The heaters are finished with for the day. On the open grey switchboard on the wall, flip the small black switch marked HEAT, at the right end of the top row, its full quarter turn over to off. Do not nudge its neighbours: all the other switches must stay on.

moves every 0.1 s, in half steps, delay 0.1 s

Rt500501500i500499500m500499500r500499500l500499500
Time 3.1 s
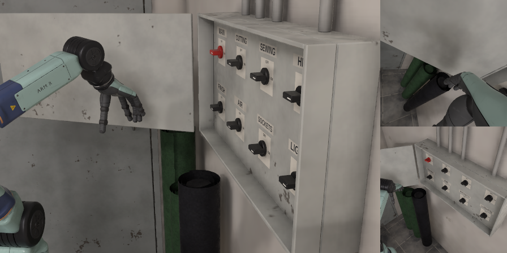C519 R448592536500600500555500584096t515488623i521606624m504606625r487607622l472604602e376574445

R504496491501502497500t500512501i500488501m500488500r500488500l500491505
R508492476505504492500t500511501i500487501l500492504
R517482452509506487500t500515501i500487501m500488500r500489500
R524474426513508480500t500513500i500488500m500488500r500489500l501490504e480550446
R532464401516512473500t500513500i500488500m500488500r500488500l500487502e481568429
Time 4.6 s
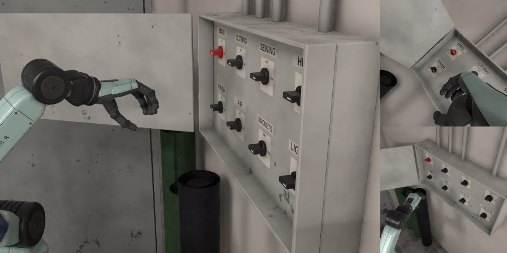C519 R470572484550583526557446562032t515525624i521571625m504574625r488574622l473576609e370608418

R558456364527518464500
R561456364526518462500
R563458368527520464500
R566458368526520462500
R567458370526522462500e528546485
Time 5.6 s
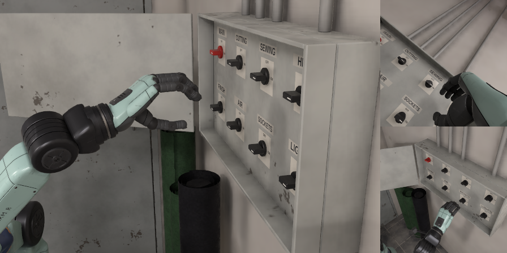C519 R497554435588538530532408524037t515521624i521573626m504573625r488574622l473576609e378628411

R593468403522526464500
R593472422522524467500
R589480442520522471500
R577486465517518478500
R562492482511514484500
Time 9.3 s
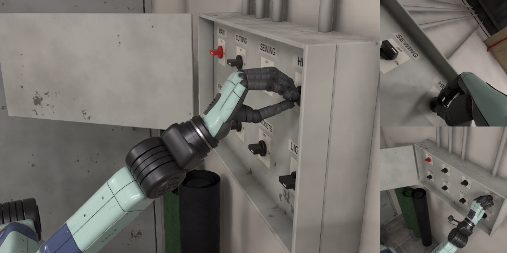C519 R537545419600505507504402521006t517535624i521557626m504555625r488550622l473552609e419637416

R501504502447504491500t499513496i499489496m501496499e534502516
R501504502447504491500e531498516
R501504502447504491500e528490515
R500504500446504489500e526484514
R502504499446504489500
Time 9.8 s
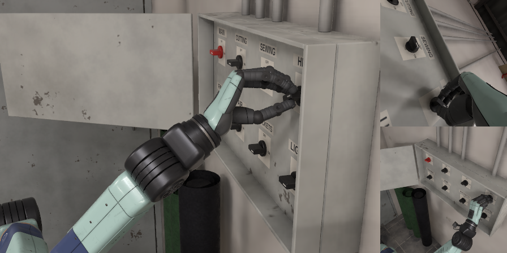C519 R537545420600500503499415553006t516535624i521557626m504556626r488550622l473552609e426638419

R502504499448504488500
R502504499449504490500
R502504499449504490500
R502504499449504490500
R501504497448504488500
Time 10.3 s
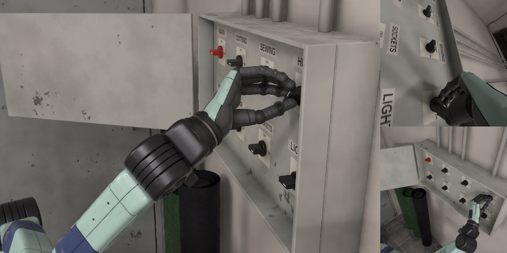C519 R537545420600493501495439579006t516535624i521557626m504556626r488550622l473552609e430634422

R502504496448504488500
R502504496448504488500
R502504496448504488500
R502504496448504488500
R502504496448504488500
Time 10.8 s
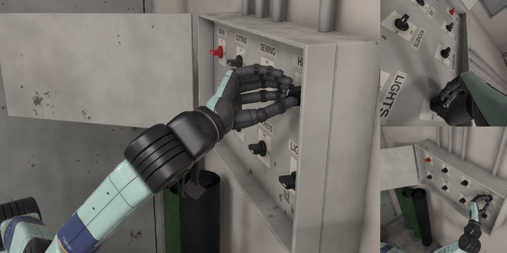C519 R537545420599485503492470595006t516535624i521557626m504556626r488550622l473552609e431626425

R502502496449504490500
R502502496450504489500
R502502496459502491500
R501502494467502493500
R501500494478502495500
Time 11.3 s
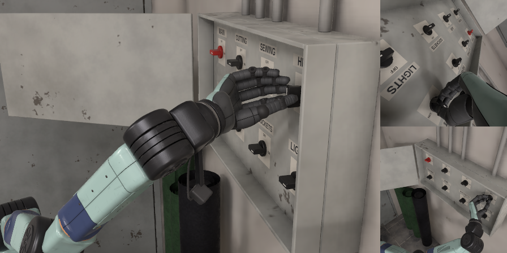C519 R537545420597479508493503600006t515535624i521556626m504556626r488550622l473552609e432617429

hold
hold
hold
hold
hold
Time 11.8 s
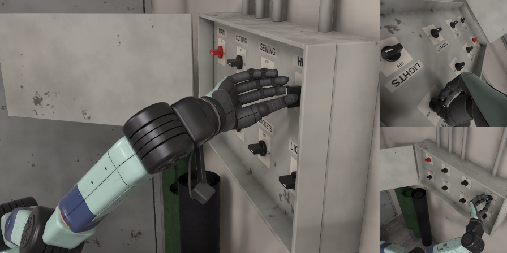C519 R537545420597477510493513599006t516535624i521557626m504556626r488550622l473552609e432614431

R501500497t499507498i500494498m500498499
R500500496t500501500i500499500m500499500
R498500497t500498500i500502500m500502500r500502500l500502500
R497500495t500496500i500504500m500504500r500505500l500505500
R492500495t500489500i500510499m500513499r500516500l500516500
R485500495t499486500i499515499m500518499r500522501l500522500
R465500494t499490500i499514499m500513499r500517500l500516500
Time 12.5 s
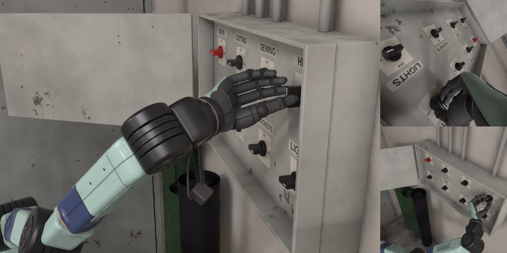C519 R536546419597477509494513599021t516528624i521564626m504564626r487560622l473562610e432614430

R444500490i500507500l500509499
R415500485i500501500r500503499
R395500479i500498500
R383500477m500499500l500501500
R387500479i500499500
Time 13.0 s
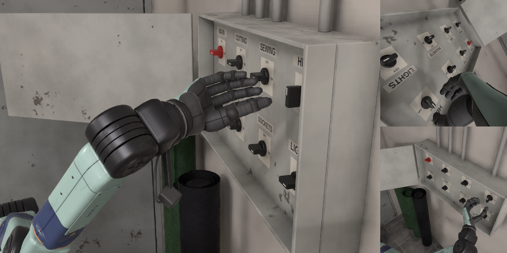C519 R523546416597477508494513599038t515520624i521574625m504574625r487573622l472575609e424620423

R408500485
R433500488
R461500494
hold
R492500498
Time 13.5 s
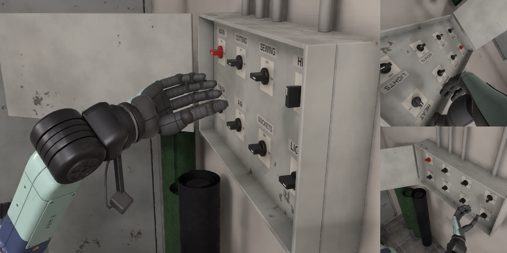C519 R508546414597477509494513599038t515520624i521573625m504573625r487574622l472576609e413626417

hold
hold
hold
hold
hold
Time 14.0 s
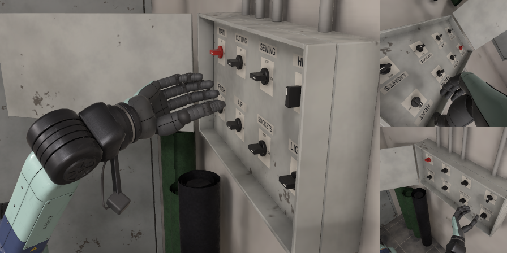C519 R507545413597477509494513599038t515520624i521573625m504573625r487574622l472576609e413626416

hold
hold
hold
hold
hold
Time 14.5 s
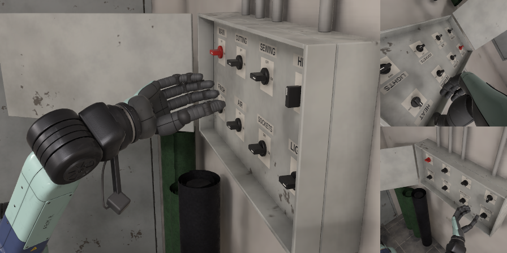C519 R507545413597477509494513599038t515520624i521573625m504573625r487574622l472576609e413626416

done
